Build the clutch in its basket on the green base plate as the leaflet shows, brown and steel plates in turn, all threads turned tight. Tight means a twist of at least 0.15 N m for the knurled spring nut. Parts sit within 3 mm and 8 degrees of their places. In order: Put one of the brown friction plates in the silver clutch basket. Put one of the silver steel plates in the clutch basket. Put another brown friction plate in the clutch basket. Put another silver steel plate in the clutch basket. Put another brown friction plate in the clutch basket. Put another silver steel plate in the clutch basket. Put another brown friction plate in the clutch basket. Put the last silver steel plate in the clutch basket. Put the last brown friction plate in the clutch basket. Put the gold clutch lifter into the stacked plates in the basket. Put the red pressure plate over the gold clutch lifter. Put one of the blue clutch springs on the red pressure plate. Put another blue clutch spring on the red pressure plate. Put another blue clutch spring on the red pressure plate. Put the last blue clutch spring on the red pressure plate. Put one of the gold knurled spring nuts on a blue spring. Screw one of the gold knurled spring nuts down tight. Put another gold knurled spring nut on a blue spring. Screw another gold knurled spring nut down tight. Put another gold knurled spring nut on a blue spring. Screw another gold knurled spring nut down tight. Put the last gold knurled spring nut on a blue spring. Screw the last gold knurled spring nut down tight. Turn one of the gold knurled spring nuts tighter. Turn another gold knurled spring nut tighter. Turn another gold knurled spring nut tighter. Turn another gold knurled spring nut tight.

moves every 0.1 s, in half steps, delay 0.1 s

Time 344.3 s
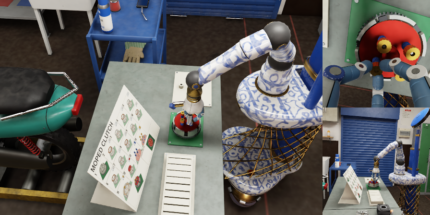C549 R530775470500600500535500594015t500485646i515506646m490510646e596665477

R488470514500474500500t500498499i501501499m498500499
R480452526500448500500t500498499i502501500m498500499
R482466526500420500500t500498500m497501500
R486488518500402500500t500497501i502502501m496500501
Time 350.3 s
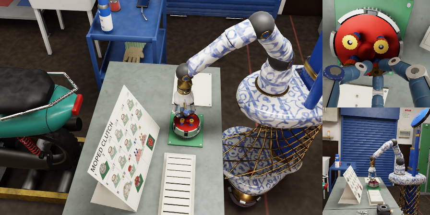C549 R520775482500600500413500549013t500486645i514504645m489510645e585664490

R500498502500536500500e506504484
R500498500500536500500i480497490m512485490
R500498502502534500500t500512494i481498491m511485491
R500498502502534500500t500514493i478497489m513483489
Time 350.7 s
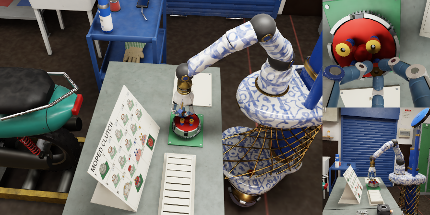C549 R520775481500600499428501569013t500486645i514504645m489510645e586665487

R500498502500536500500t501516491i476496487m516482487
R500498502500536502500t501518489i474495484m518481484
R500498502500536502500
R500496502500536500500t501518490i474496485m518480485
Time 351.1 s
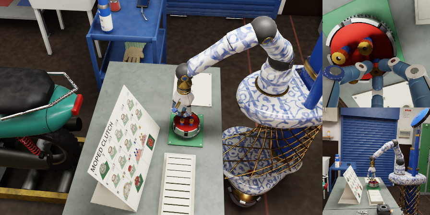C549 R520775481500600500448500585013t500486645i514504645m489509645e586665485

R500496502500536500500t501518490
R500496502500534500500t501518490i473498485m517478484
R502496502500526500500
R500498502500518500500t501518490i472500485m515476484
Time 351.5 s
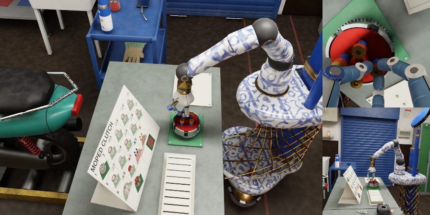C549 R520775481500600500471500596013t500486645i514502644m490511645e587666483

R500500502500494500500
Rt501518490i472502485m514474484
hold
Rt501518490i472503485m515474483
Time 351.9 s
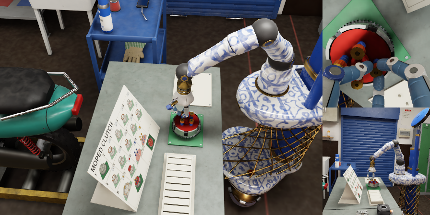C549 R520775481500600499472501596012t500486645i513502644m490511645e587666483

hold
R502498502t501511495i482500492m512484491
R502496502t500502499i497500499m502497499
Rt500499500i501500500m499500500
R500494500t500499500i501501500m498500500
R500486498500498500500t500499499i500502499m498500499
